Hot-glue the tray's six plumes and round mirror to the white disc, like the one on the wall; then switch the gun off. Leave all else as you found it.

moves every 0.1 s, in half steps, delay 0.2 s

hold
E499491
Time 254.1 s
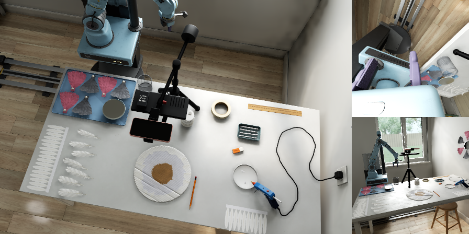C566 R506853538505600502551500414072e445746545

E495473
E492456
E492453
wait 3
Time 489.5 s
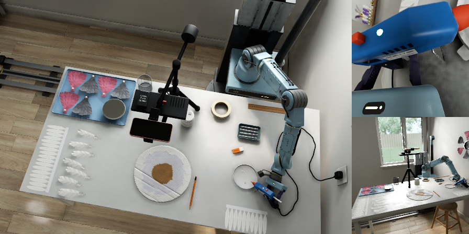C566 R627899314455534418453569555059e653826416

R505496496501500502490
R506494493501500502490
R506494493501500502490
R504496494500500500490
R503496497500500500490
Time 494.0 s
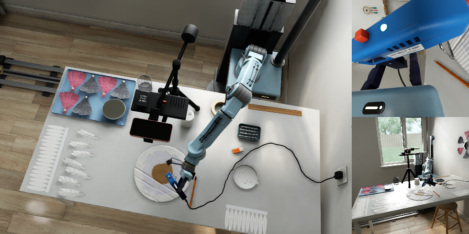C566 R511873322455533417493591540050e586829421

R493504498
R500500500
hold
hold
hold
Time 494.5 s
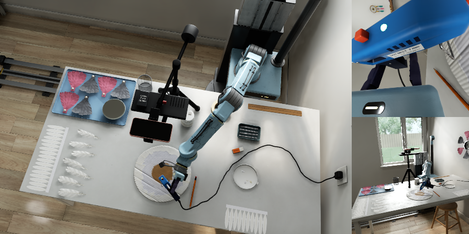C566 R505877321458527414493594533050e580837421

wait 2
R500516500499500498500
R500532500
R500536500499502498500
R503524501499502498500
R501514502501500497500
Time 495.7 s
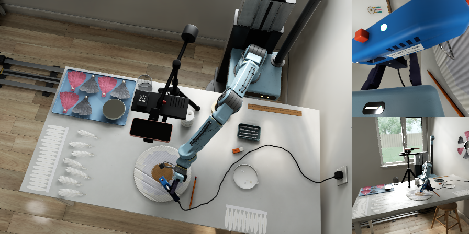C566 R505885321458529414496594534050e579840420

hold
R500500500498500501490
hold
hold
R498498501500500500503
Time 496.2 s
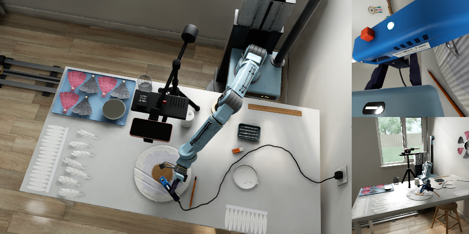C566 R506885321458528414496594533044e580840420

hold
R501496502
R501484508500500500492
R500472517
R500484534
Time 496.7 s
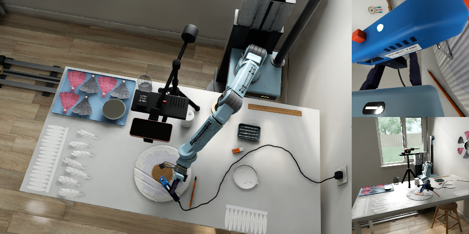C566 R506884321458528414496594533052e580840420

R500504545
R501516540
R501518525
R500512511500500500506
R500504504
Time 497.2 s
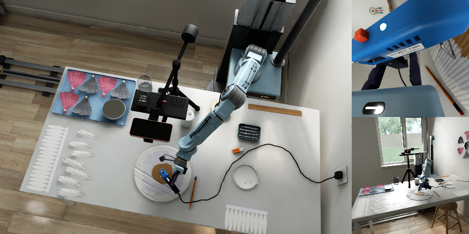C566 R506884330458528414496594533049e582832422

hold
hold
R500500500501500502490
hold
hold
R500498500500500500490
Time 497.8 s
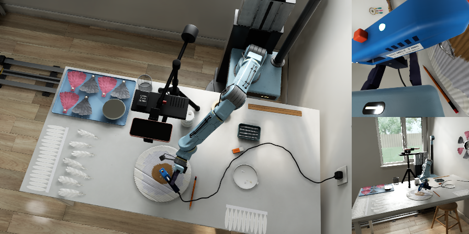C566 R506885331458528414495594533050e582831422

hold
R500500500500500500503
R500500500
hold
R502496499500500500492
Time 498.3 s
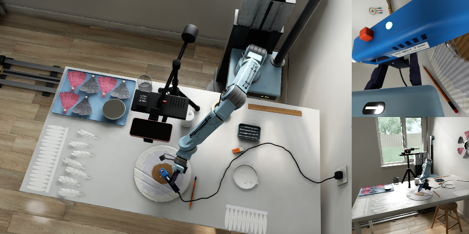C566 R506885331458528414495594533053e582831422

R507484495
R515474490
R530484482
R541504478
R535516480
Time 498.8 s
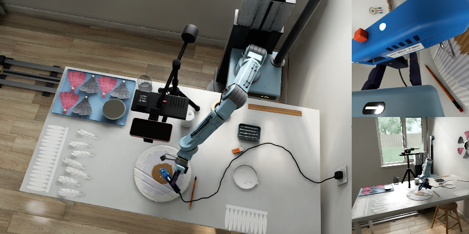C566 R507882330458528414495594533049e583830422

R523518487500500500506
R510514494
hold
hold
R498498501500500500490
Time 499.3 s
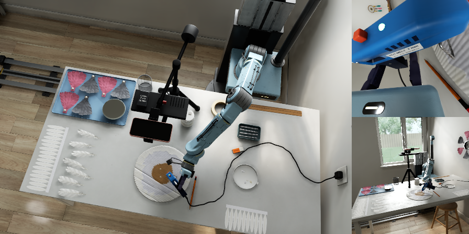C566 R515885326458528414495594533050e589831419

hold
hold
R500500500500500500490
hold
R500500500500500500503
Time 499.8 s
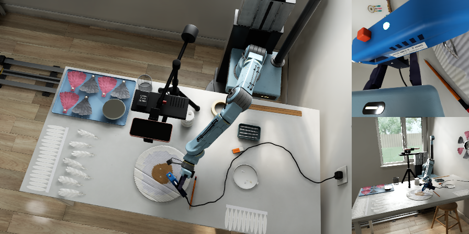C566 R515885326458528414496594533047e589831419

hold
hold
R501498502500500500493
hold
hold
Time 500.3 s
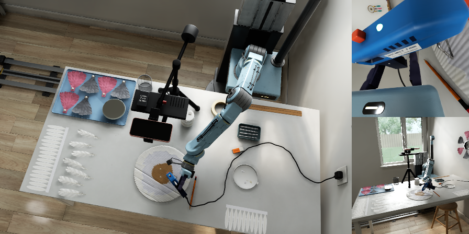C566 R515885326458529414496594533052e589831419

hold
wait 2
R502472499
R508442499503500501500
R529428497511502502500
R554428494520502503500
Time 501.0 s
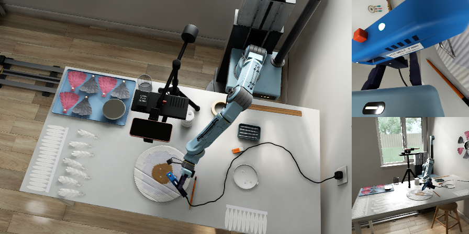C566 R515881326458529414496594534050e589830419

R566434494525504503500
R566440494525504503500
R562446493523504504500
R556446496521504505500
R554450496520504503500e484468532
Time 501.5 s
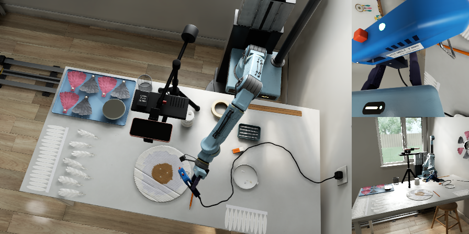C566 R530863324454544422495586551050e596813425

R565446496522504502500e503474520
R577444494527504503500e523480508
R590446493526502505500
R596458493524502506500
R602476491518500508500
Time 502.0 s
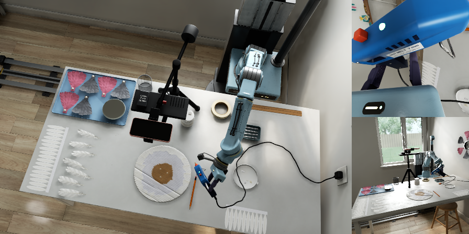C566 R548848323450557435494573569050e596804432

R601494489514498509500
R602512491508496510500
R599528490501494508500
R594544489497492510500
R591556491493490509500
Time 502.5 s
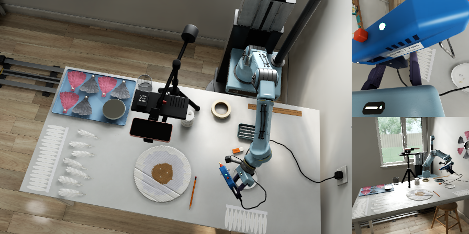C566 R575846320446561442488562577050e612801429

R584564491490488508500
R580568491488488509500
R578572491486488509500e575526484
R576572492486488508500
R576572492485490506500
